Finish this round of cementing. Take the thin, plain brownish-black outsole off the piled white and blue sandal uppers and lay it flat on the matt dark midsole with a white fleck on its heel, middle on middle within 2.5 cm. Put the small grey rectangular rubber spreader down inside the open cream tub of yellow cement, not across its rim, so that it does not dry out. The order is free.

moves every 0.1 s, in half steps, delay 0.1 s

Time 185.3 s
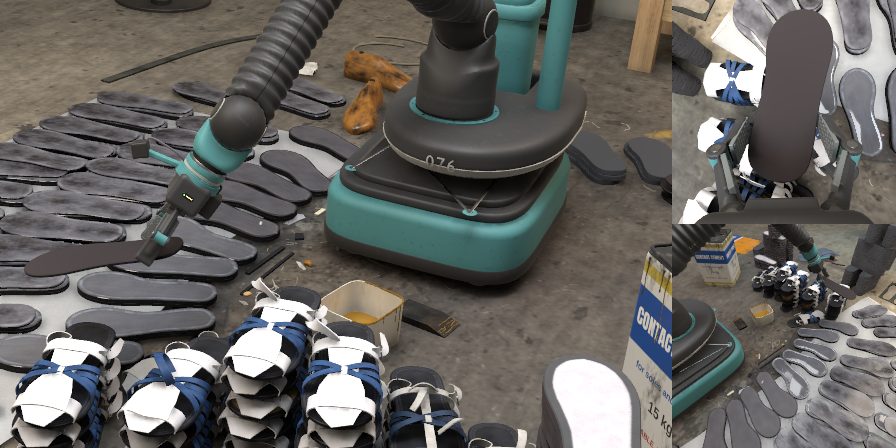C526 R439697618445582486496514599078e516592689

R496528609501508496500
R498530610503508497500
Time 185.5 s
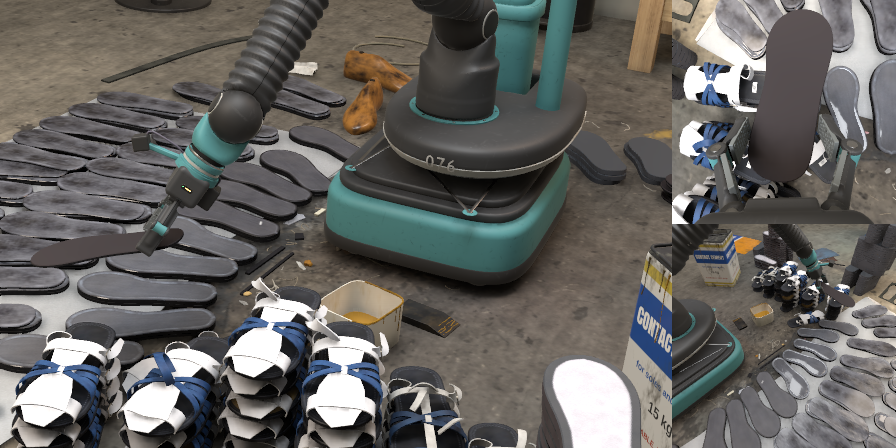C526 R438700629446583487499514599078e514587694

R498530610503508497500
R498530610502508494500
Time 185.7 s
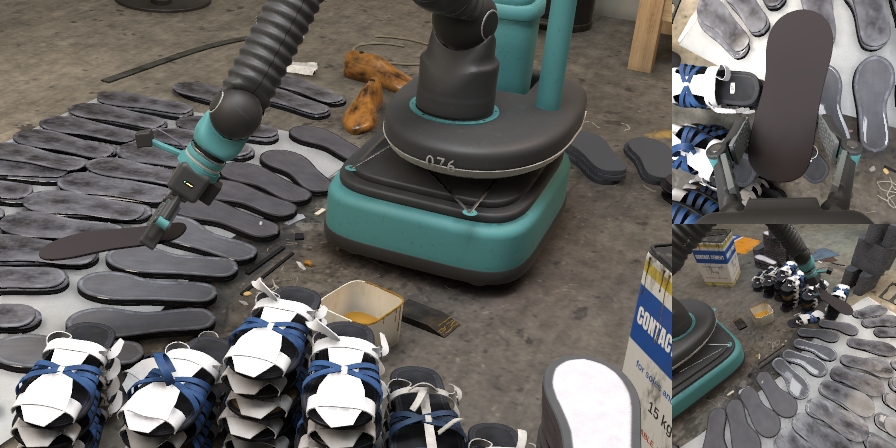C526 R438703641447584489501514599078e512584698

R498530610504508495500
R499528611503508497500
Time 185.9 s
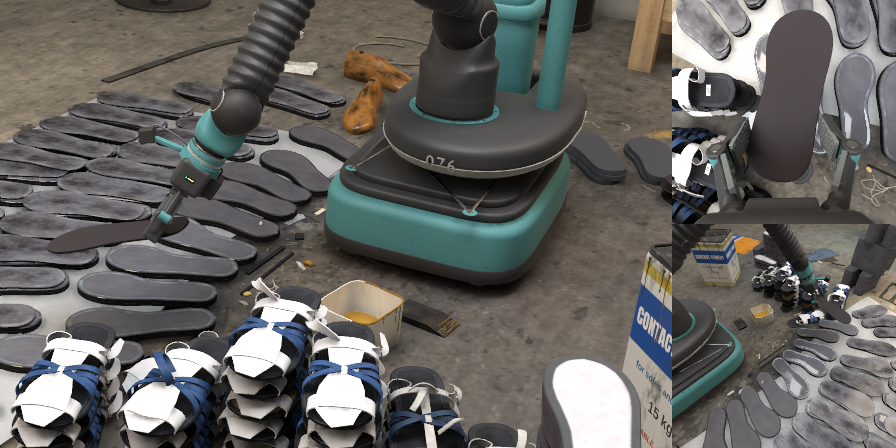C526 R438706652448585491504513599078e510582702

R500528609505510498500
R500528609505510498500
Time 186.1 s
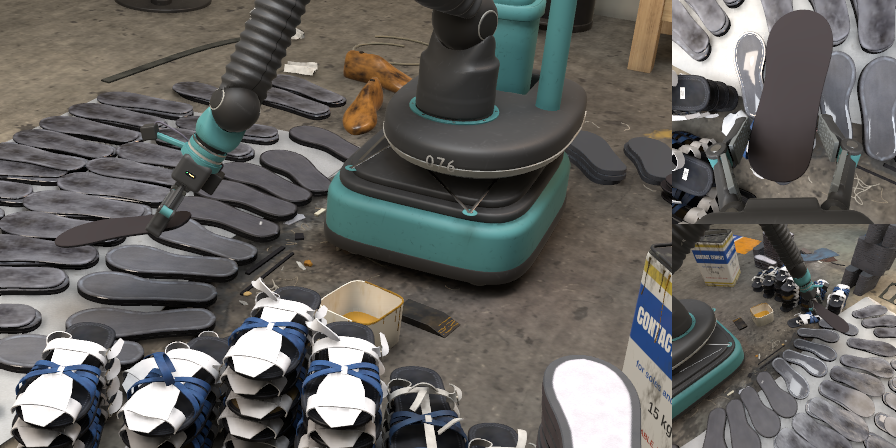C526 R438709664449586493507512599078e508581706

R501530611505510498500
R501530611507510498500
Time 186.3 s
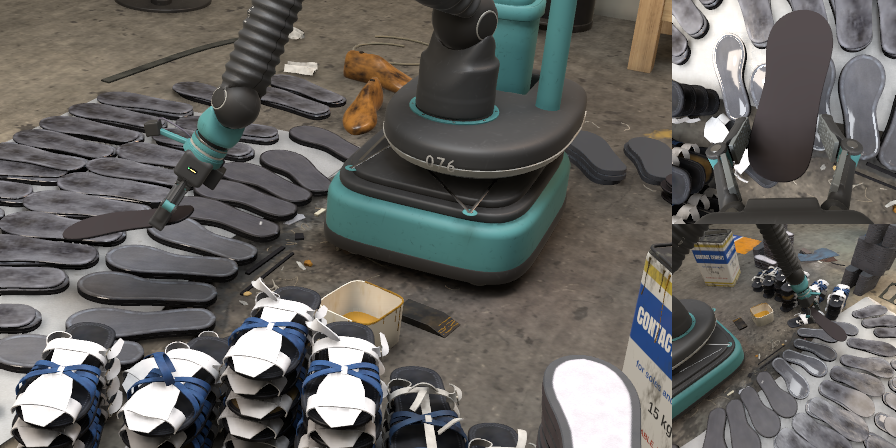C526 R438712675450586496511510599078e505580710

R502528610507510498500
R502528610506510500500
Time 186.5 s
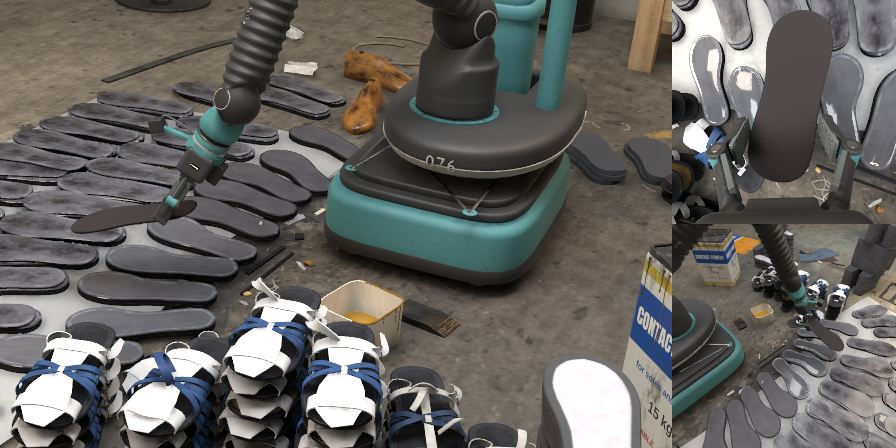C526 R438715687450587500514508599078e503579714

R504528610506512502500
R505530606506512502500
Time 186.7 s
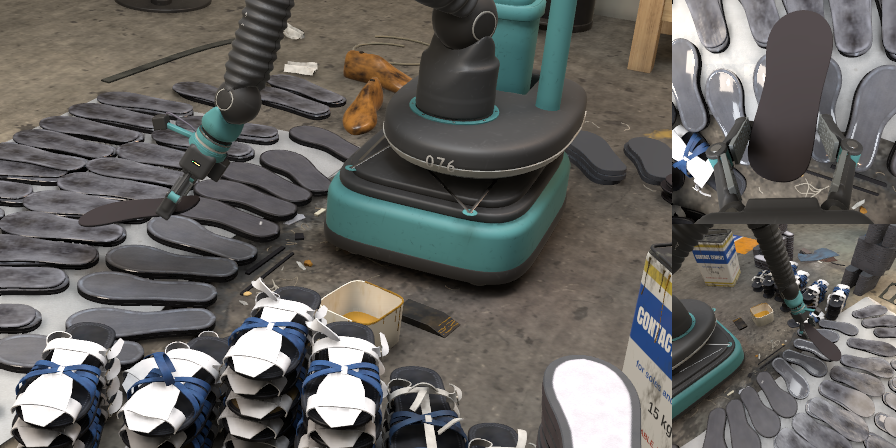C526 R438718698451587503518507598078e500579718

R504528598506510502500
R504522581504506501500
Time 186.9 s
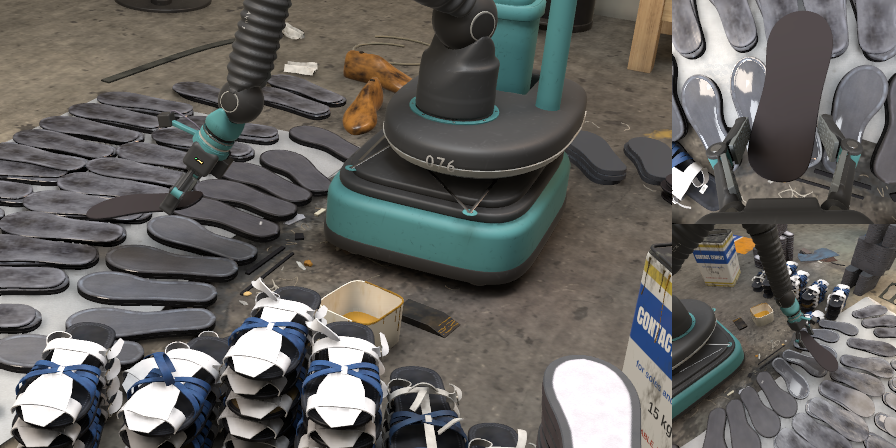C526 R439721710450586507522505597078e496580722

R504514559504504501500
R503508533
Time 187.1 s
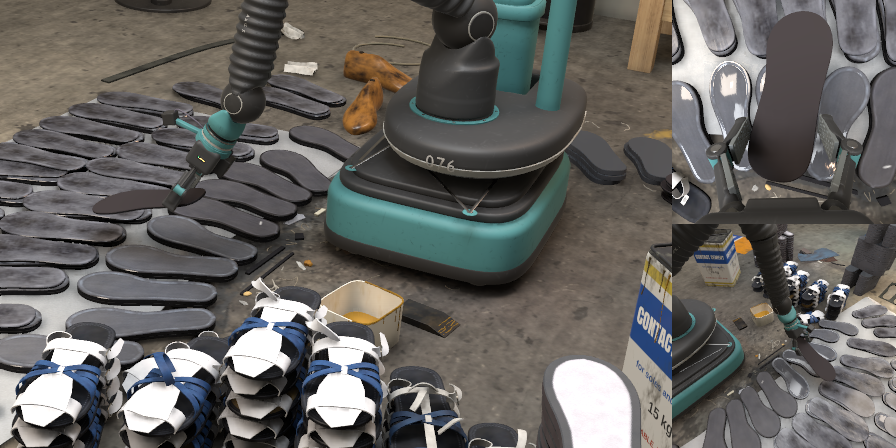C526 R439724719450586509524504597078e493581726

R501502513502502501500
hold
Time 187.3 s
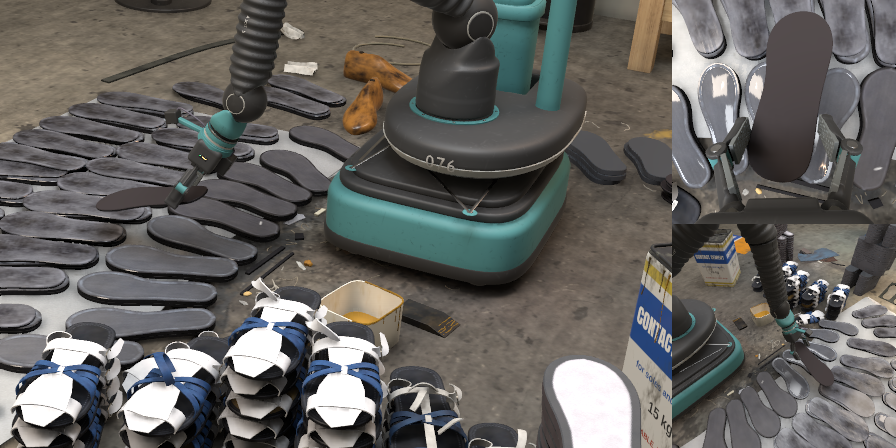C526 R439725723450586510525503597078e492582728

hold
R501500498
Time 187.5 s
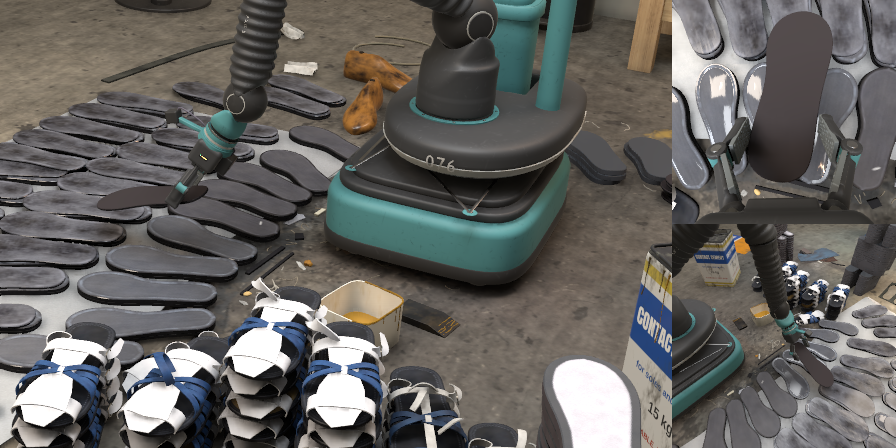C526 R439725723450586511526503597078e492582728

R512504513500502500500
R534508540500504500500
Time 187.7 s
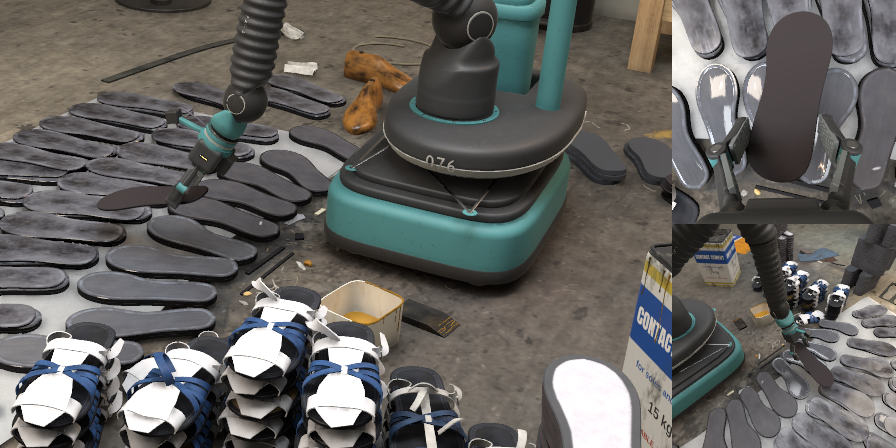C526 R440725723450586511526503597078e492582728

R555512565502506501500
R564516579503506499500
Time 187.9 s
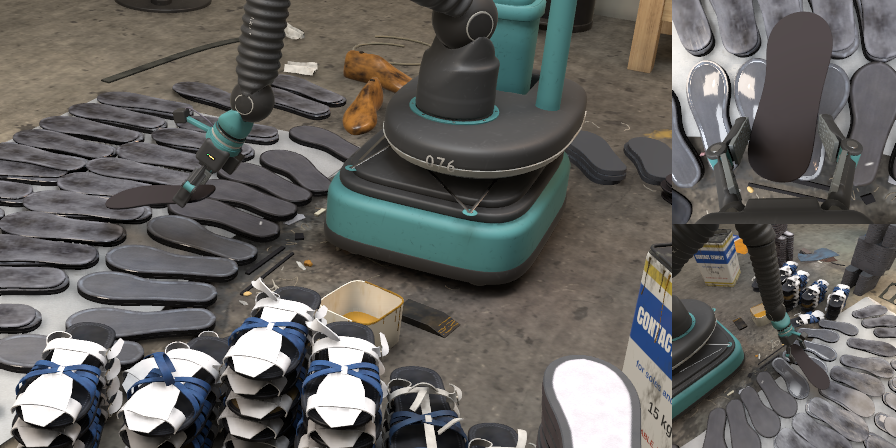C526 R444726728450586511527503596078e492582729

R571518586503508499500
R572518587503508499500
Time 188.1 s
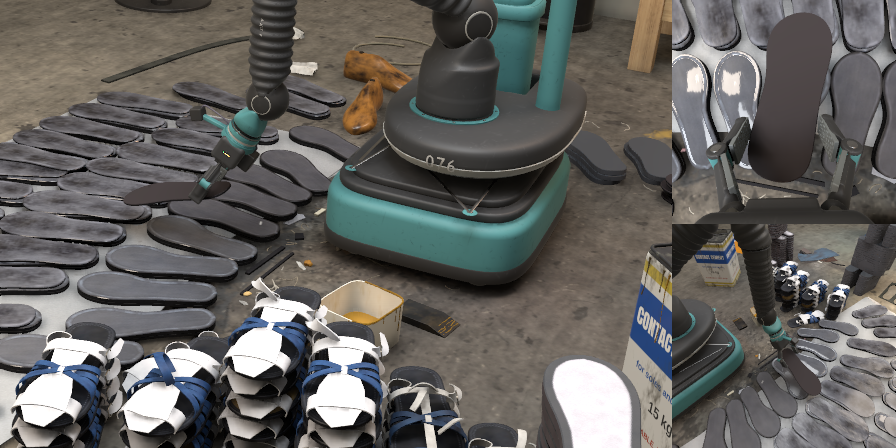C526 R451728737451586513529502596077e490582732

R571520584503508499500
R568524581503508499500
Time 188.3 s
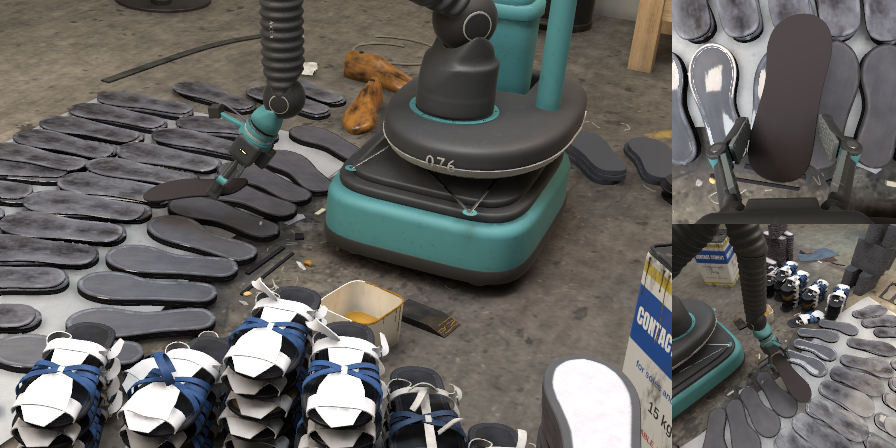C526 R459730746452586515532501595077e488583736

R555534565503506499500
R534548540503504499500
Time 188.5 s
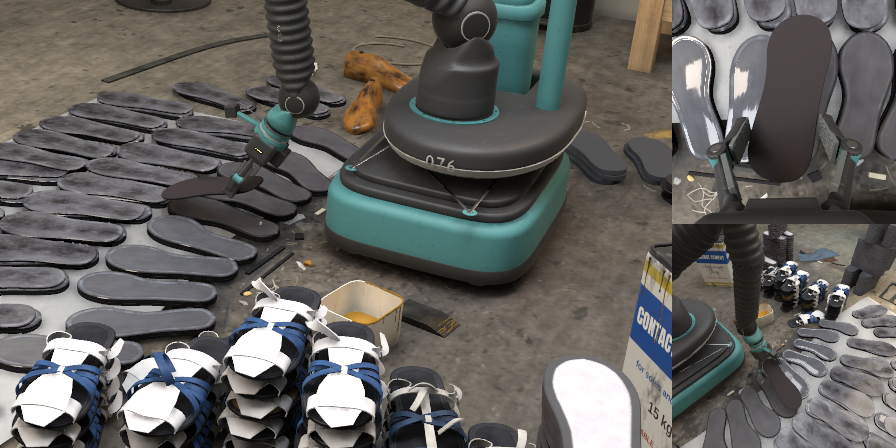C526 R466733754452586517535501594077e485585741

R517558517
R509558505
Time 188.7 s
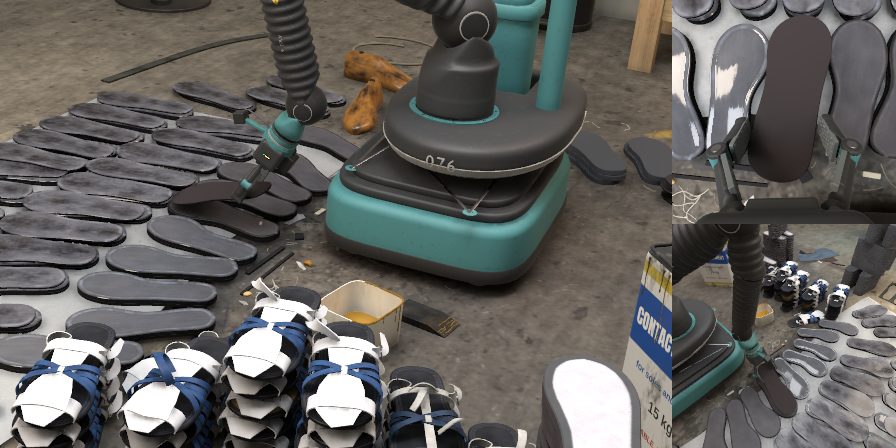C526 R469738757453586518536500593077e480591744

R506552500
R505548498
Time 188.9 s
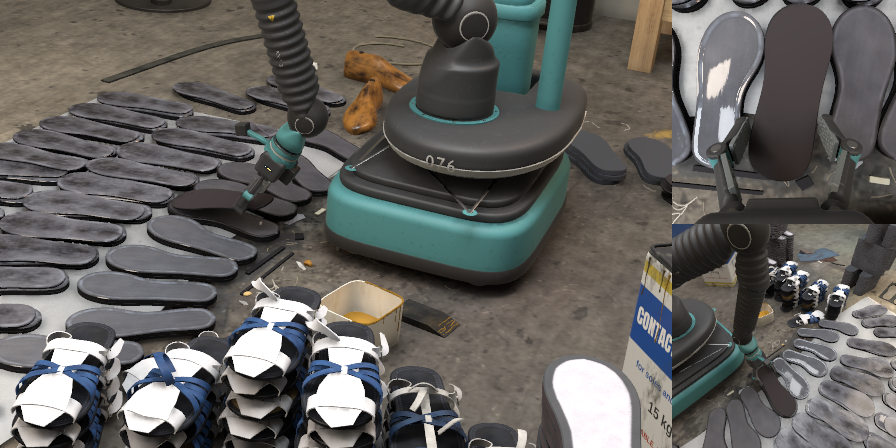C526 R469744758453586518536500593077e476598743

R503542497
R503538499
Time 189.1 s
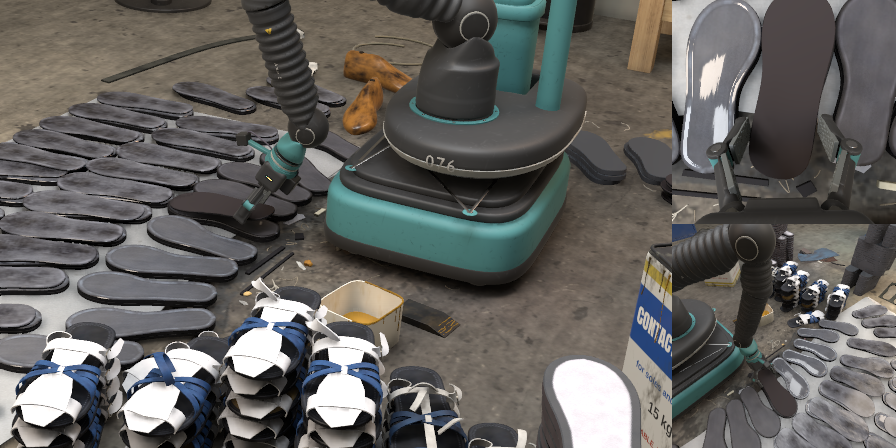C526 R470749757453586518536500593077e474604742

R501526498
R502512501
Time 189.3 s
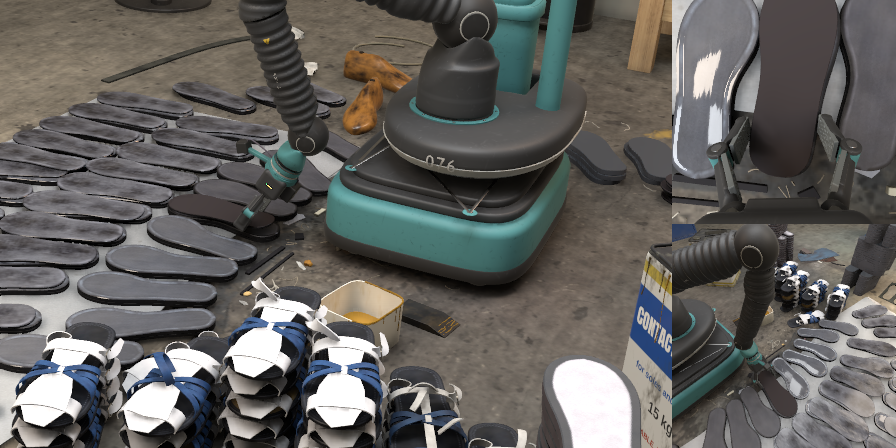C526 R470753757453586518536500593077e472609741

R500502500
hold
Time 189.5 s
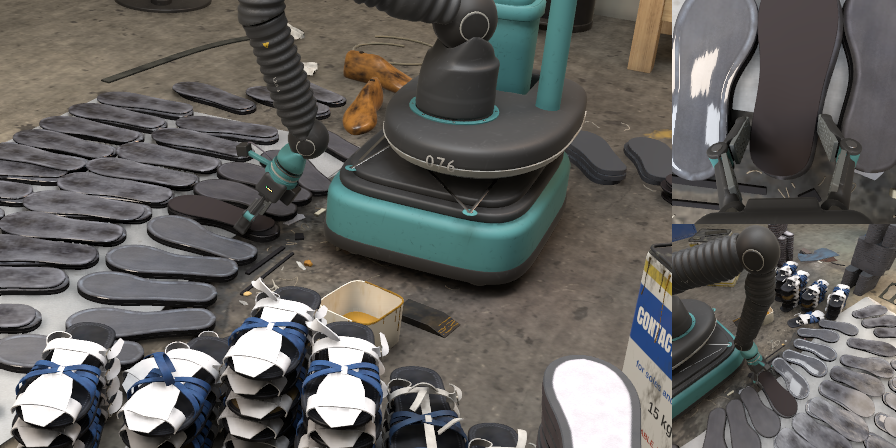C526 R470754757453586518536500593077e472611741

hold
R500500500500500500519
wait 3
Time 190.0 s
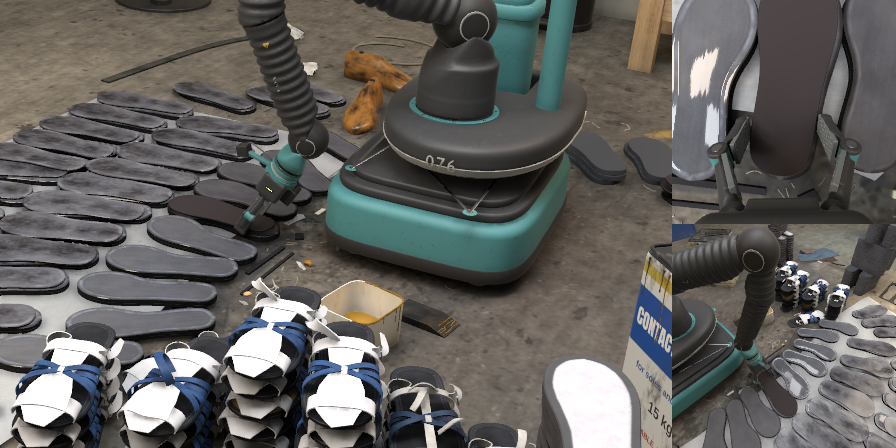C526 R470754757453586518536500593076e472611741

hold
hold
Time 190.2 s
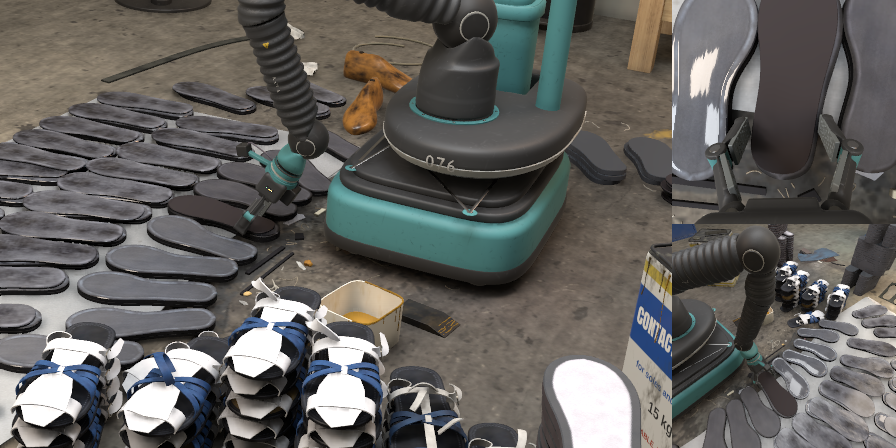C526 R470754757453586518536500593084e472611741

hold
hold
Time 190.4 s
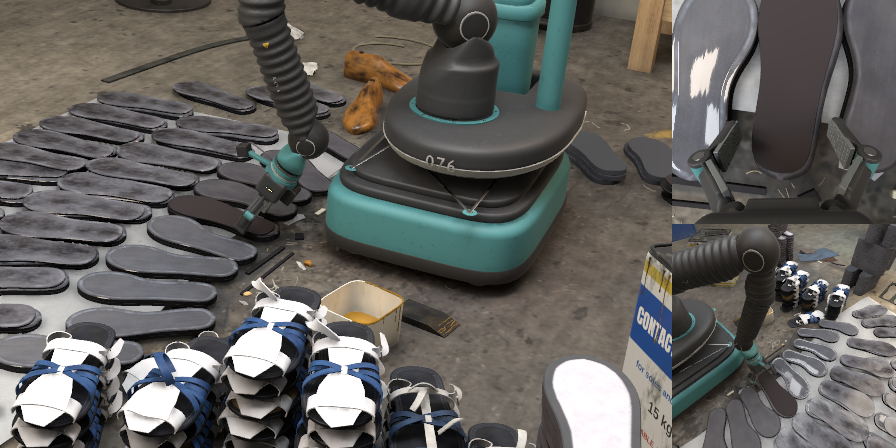C526 R470754757453586518536500593096e472611741

R498464499
R494432498499500497500
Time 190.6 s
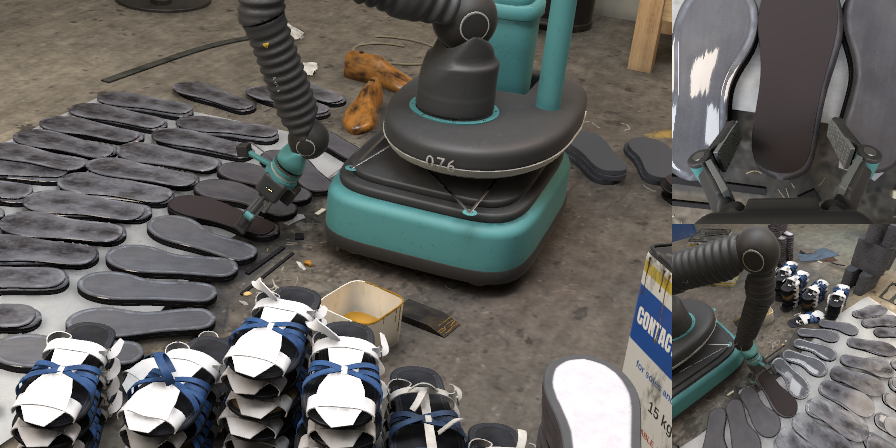C526 R470754757453586518536500593096e472611741

R493418489499502491500
R498426476502502484500
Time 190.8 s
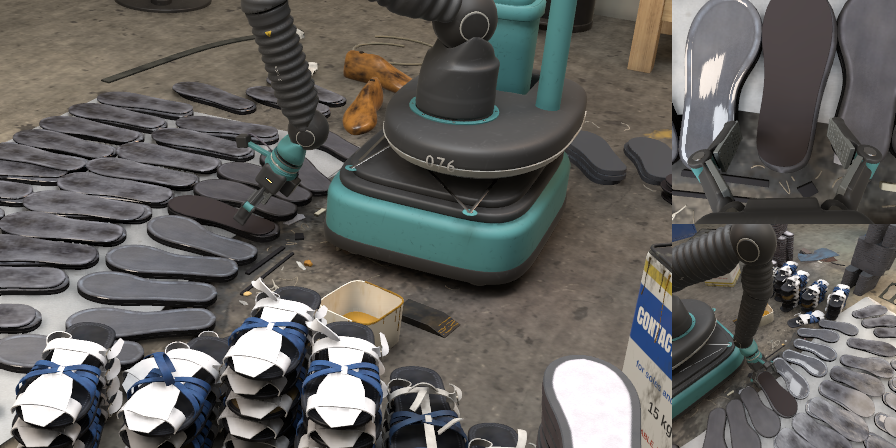C526 R470747757453587518536500593096e475603742

R513442447500502472500
R532460425496502464500
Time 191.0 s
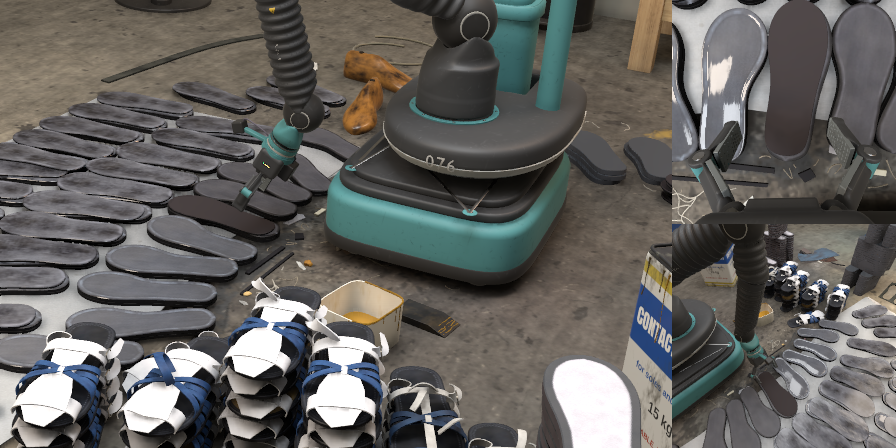C526 R469739755458589519536498593096e481592741

R549470407492502465500
R560476403488502468500
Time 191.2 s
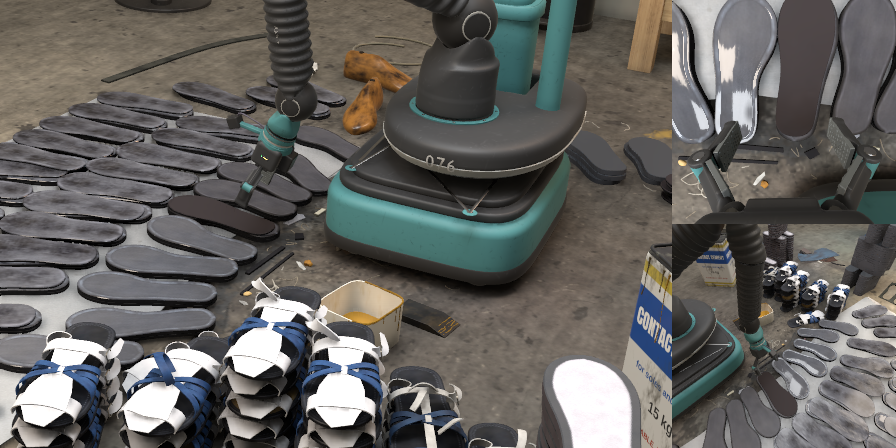C526 R472734748469593518537494593096e487584736

R557484398484502473500
R549492392479502475500
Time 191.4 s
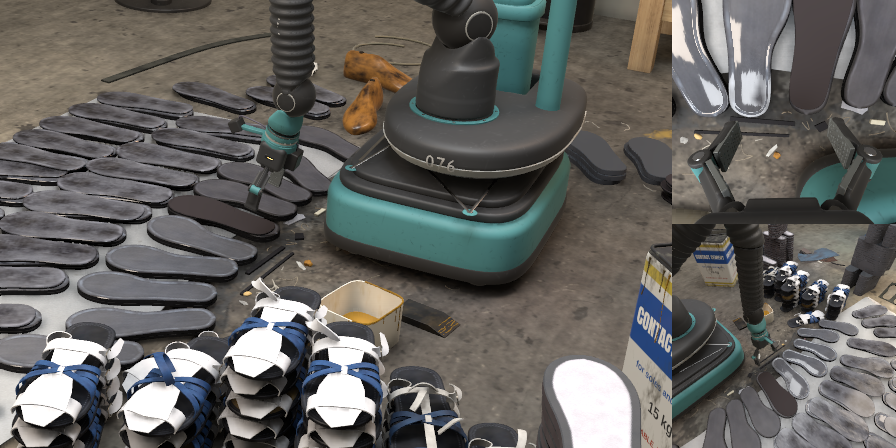C526 R478732738480597515537493593096e493579730

R547496390476504474500
R552498394473506471500
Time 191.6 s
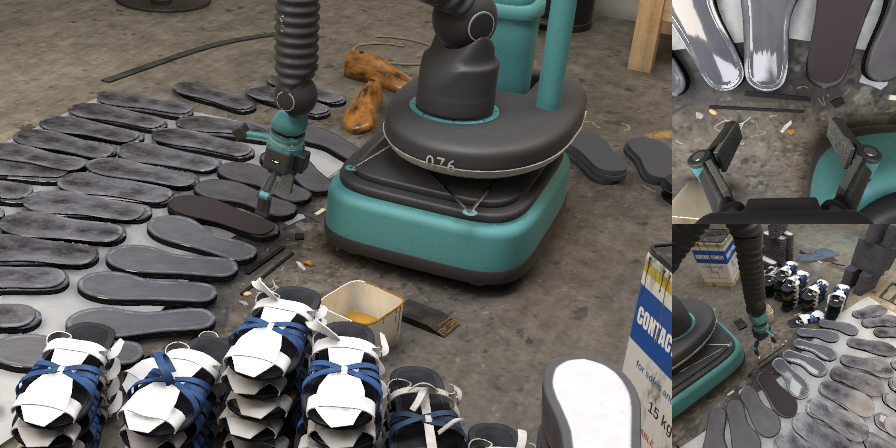C526 R484731726488599508537497593096e498577725

R566498403475508469500
R580500417479510471500
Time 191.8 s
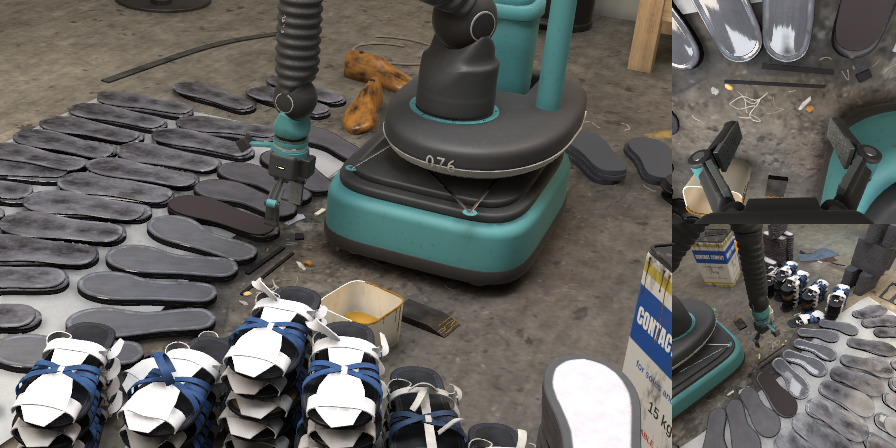C526 R489730715498600500539501592096e500576722

R594504430484510473500
R603508442488510474500
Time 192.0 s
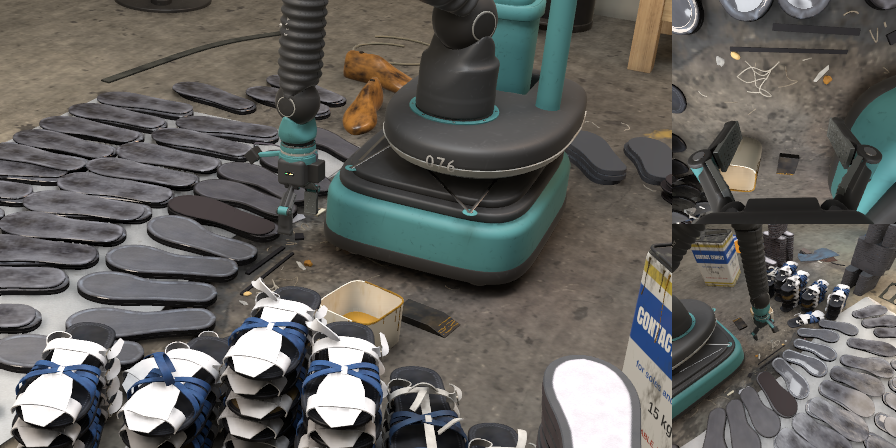C526 R497730706508599492542504590096e503577718

R608514450491510478500
R607518454494510481500
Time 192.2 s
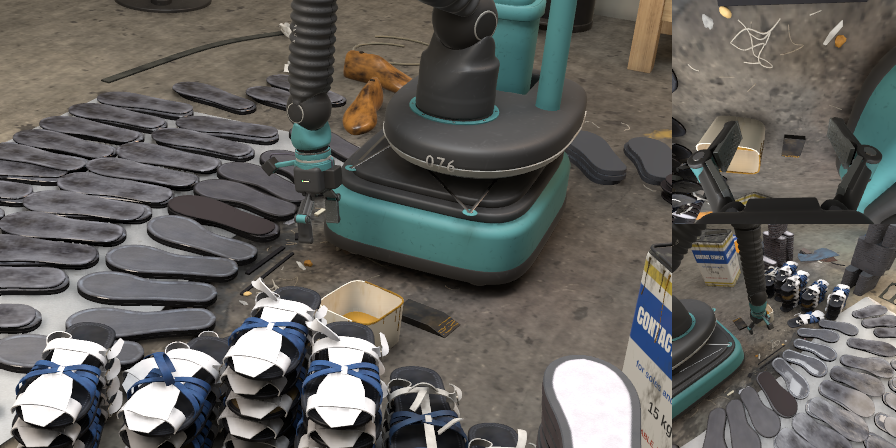C526 R508731700516598488546503589096e505578712

R606526456495510483500
R605532458497510486500
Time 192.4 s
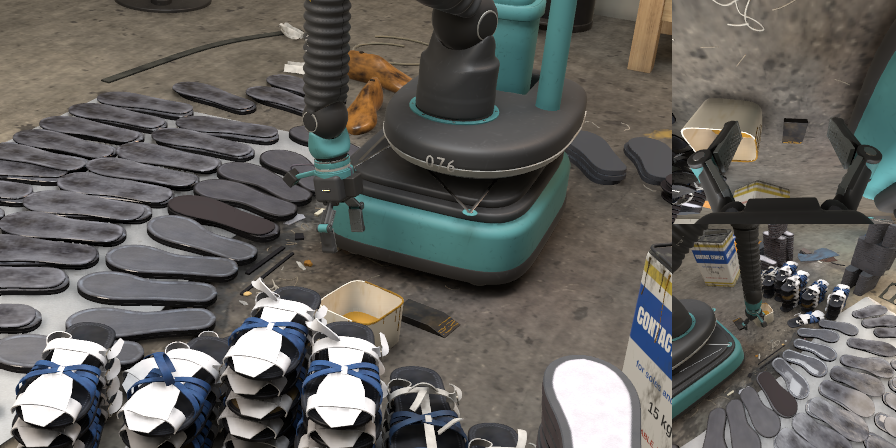C526 R519732695522596485549502587096e509580706

R598540460495508490500
R590542465496508492500
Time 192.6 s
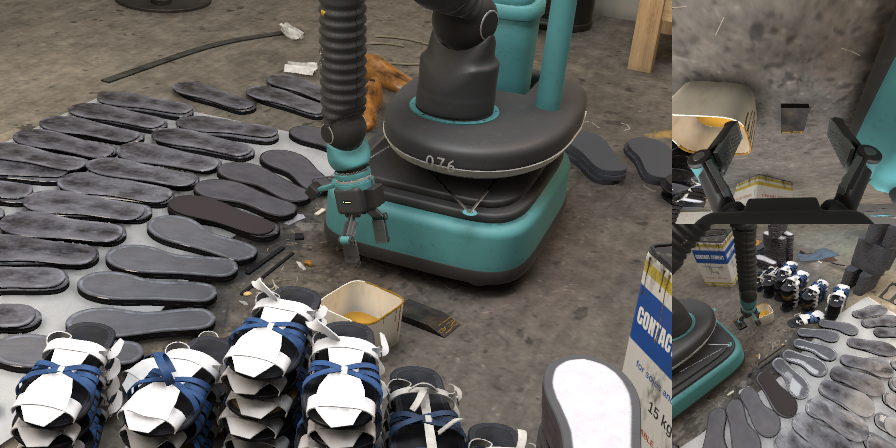C526 R530736690526595483553501585096e513584698

R574542474496506492500
R553534483498504495500
